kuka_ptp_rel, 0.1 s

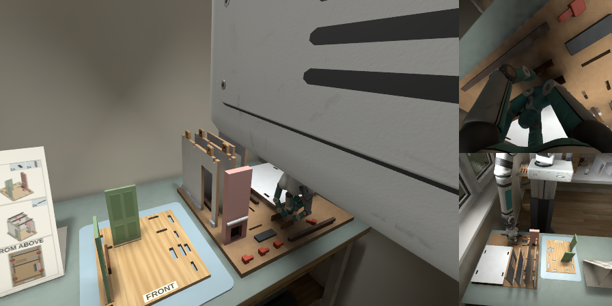R joints 25 71 100 1 10 -30, 469 -193 56, 0 0 -100, 100 7 0, 20, tips 0 -14 145, -20 7 92, 12 16 147, -12 17 147, 14 4 119. Torso joints 934. Base. Camera 58 258 469, 82 -45 -36, -46 -89 5

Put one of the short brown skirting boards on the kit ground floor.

PTP_REL {A1 -0.01, A2 0.94, A3 -0.78, A4 0.00, A5 -0.17, A6 0.01}
GRIP(20.0)
